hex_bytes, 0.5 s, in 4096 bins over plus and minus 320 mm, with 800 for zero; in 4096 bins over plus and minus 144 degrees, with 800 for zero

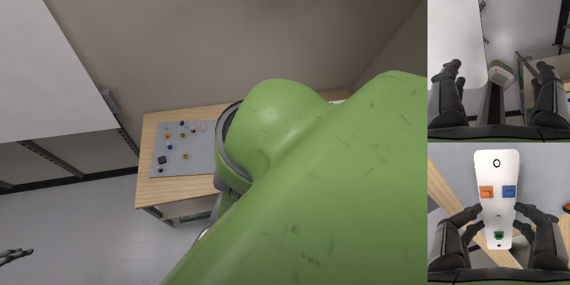R 225 665 477, 0 100 1, 27 0 96, 52, tips 18 -35 146, 18 33 146, -18 33 146, -18 -35 146. L -581 582 -71, 0 100 0, 5 0 100, 126, tips 18 74 147, 18 -74 147, -18 -74 147, -18 74 147. Base. Head -56 55. Camera 784, 0 82 57, 100 0 0

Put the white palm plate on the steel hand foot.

80380481E800800800B3F800800800800800800800800800800800800800800800800800800000800800800800800800800800800800800800800800800800800
